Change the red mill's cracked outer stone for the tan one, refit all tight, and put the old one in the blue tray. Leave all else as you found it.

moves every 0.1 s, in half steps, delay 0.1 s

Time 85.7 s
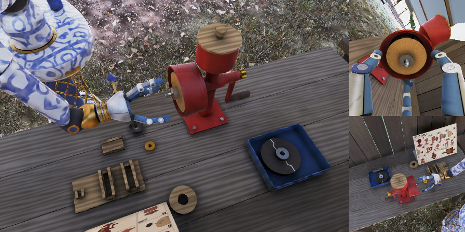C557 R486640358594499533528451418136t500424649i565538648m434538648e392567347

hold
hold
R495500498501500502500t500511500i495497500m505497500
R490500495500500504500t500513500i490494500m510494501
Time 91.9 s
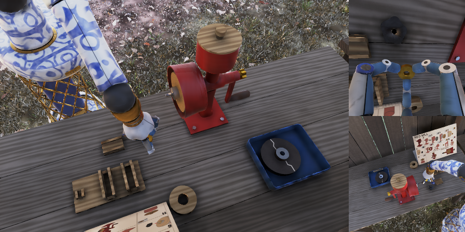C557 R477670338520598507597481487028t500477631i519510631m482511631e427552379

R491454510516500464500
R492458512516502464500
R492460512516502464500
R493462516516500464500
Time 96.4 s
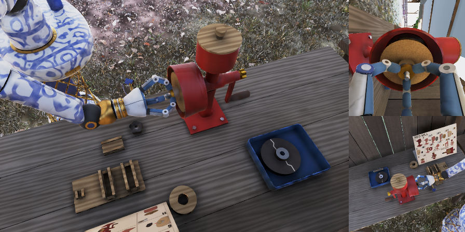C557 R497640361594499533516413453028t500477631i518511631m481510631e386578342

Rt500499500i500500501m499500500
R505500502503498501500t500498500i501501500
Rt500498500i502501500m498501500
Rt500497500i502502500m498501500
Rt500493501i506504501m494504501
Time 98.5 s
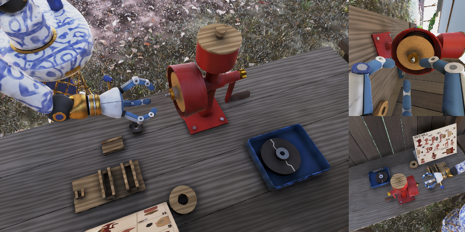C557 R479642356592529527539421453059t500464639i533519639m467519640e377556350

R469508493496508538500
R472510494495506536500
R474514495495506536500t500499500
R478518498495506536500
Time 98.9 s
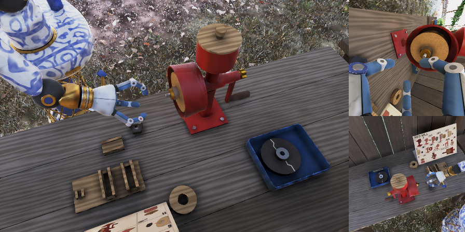C557 R473645354581554521557432453059t500463639i533519639m467519640e381543359

R480518497496508538500
R482518498496508538500
R485520499495508536500
R489522500495508536500
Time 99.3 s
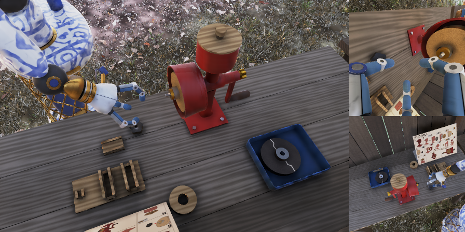C557 R468650354565575514571448452060t500462639i533519639m467519640e389535369

R491524499495508536500
R493524503495508536500
R494526502496508538500
R496528501494508539500
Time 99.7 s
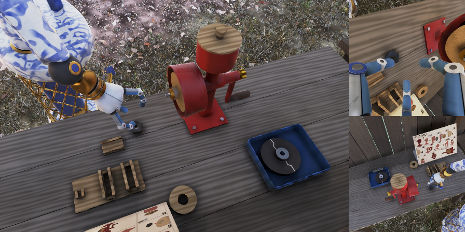C557 R466655354546588509578464449060t500462639i533519639m467519640e399533376

R499528503494508539500
R500528504496508538500
R500528504495508536500
R501528504496506534500
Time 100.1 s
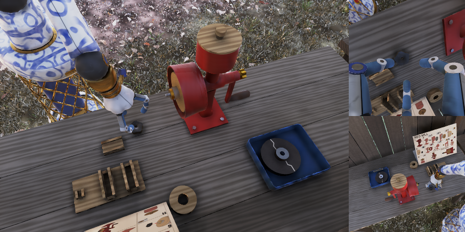C557 R464662354517598503582487445060t500462639i533519639m467519640e422537391

R503524501496506529500
R503516501495504521500
R501510502497502514500
hold
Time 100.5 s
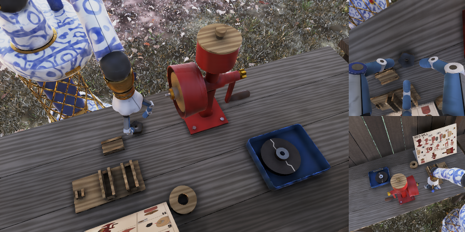C557 R464666354501600500582499443060t500462639i533519639m467519640e431543398

hold
hold
hold
R500500500
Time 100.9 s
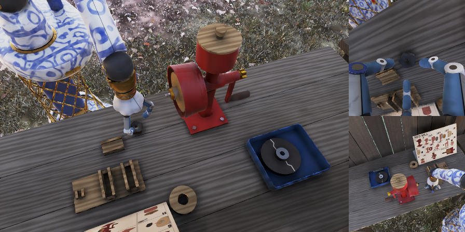C557 R464666354500600500582500443060t500462639i533519639m467519640e432544398

hold
hold
hold
hold
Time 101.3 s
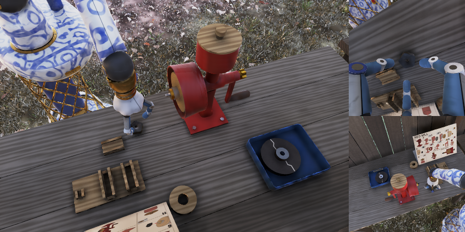C557 R464666354500600500582500443060t500462639i533519639m467519640e432544398

hold
hold
hold
hold
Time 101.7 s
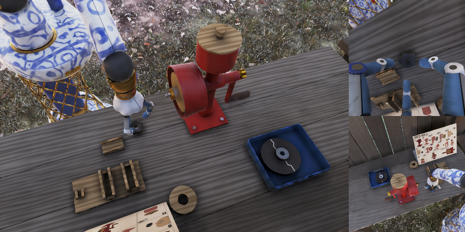C557 R464666354500600500582500443060t500462639i533519639m467519640e432544398

hold
hold
hold
hold
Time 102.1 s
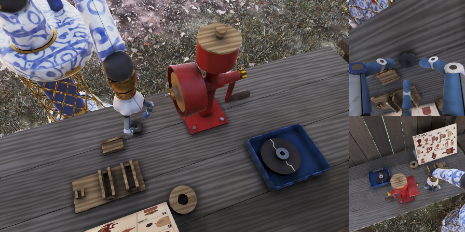C557 R464666354500600500582500443060t500462639i533519639m467519640e432544398

R500508500
R501516502
R503530501
R501540502
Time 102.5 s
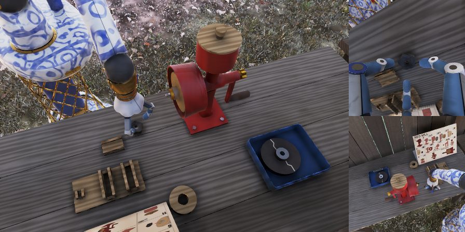C557 R465669354500600500582500443060t500462639i533519639m467519640e432545397

R501540502
R501534502
R501528502
R501524502t500502498i498498497m502499497
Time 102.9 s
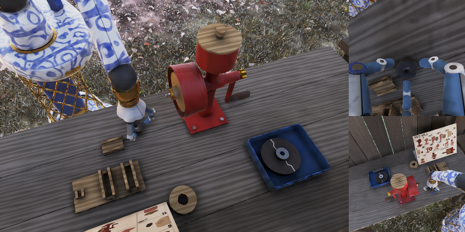C557 R465678355500600500582500443060t500462639i533519639m467519640e436551394

R500516500t500505494i496497494m504498494
R499508498i496498494m504498494
R500502500i496498496m504498496
R500500500499502498500i496498498m504498498
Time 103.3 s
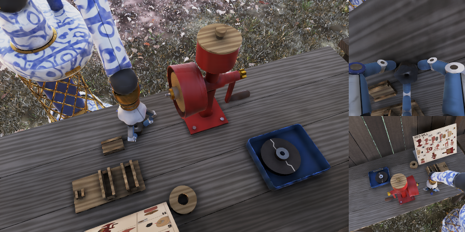C557 R465680354500600500582500443049t500467634i528516633m472516634e436552393

Rt500501499i496498499m504498499
R500500500500502500500t500502499
Rt500503500i495497500m505497500
Rt500501501i499500500m501500500
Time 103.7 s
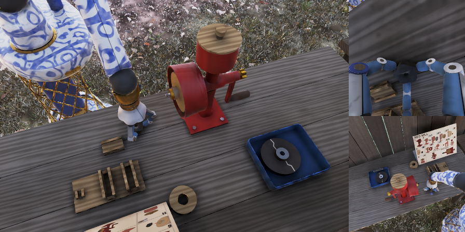C557 R465681355501600500581499441044t500468633i525514633m475515633e436552393

Rt500503500i494497497m506496497
Rt500509497i488493493m512493493
Rt500513494i483490489m517490489
hold
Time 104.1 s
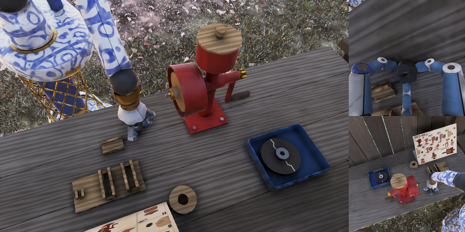C557 R465681355500600500581500441041t500469634i524514632m476513632e436552393

R500498500i485491491m515492491
R500492500
R498486501501500497500m515492492
R497476499503500492500
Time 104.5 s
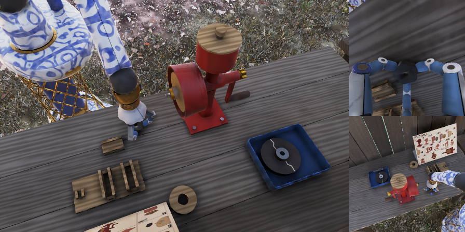C557 R465679355501600500581499441041t500470633i524513632m477513632e435551393

R497466499505500485500
R497458499508500477500
R495454498511500472500e432456458
R497452497513500467500e423460451
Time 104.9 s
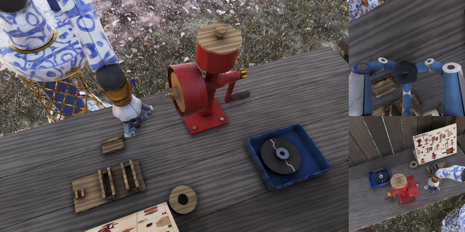C557 R465671354517598505580490441041t500470633i524513632m477513632e424542387

R497454497512500465500
R499458496512498465500
R500460496514498464500
R503460497514500464500
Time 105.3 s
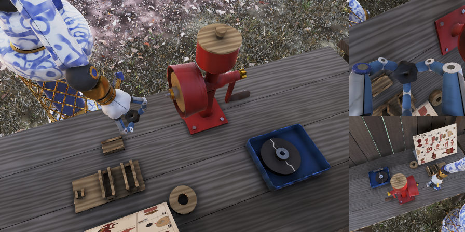C557 R465662354538592513577477440041t500470633i524513632m477513632e411537379

R504462499513500463500
R506466498513498463500
R507468497513498463500
R508472499513500463500
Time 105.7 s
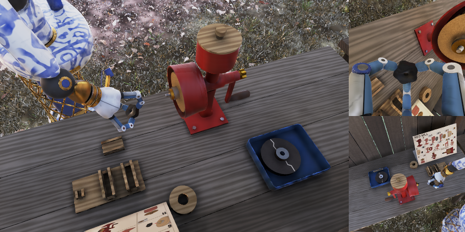C557 R467653354563574522568461437041t500470633i524513632m477513632e391538366

R511474500513500463500
R513476499513500463500
R514476499514500464500
R515478501514498464500
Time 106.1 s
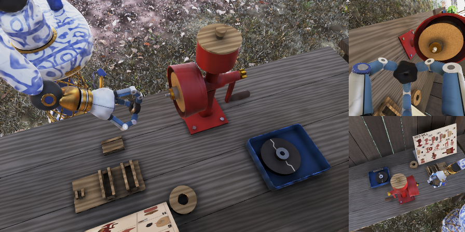C557 R471647354580553528556451433041t500470633i524513632m477513632e381545357

R518482502513498463500t500512494m514492493
R520486503513500463500
R521488505511500463500
R524490506512500465500
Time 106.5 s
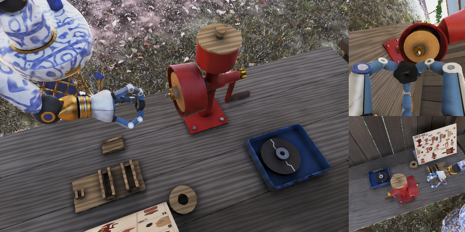C557 R475642355591526533542444428041t500470633i524514632m477513632e375558348

R526494507512500465500e498572468
R529494508510500470500e505564474
R530496510508500477500
R525498510505500485500
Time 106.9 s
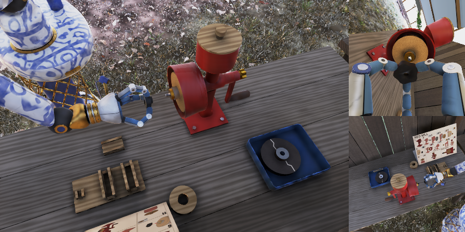C557 R481640356594506534531442424041t500470633i524514632m477513632e375569344

R518498508503500492500
hold
R503500501
R500500500
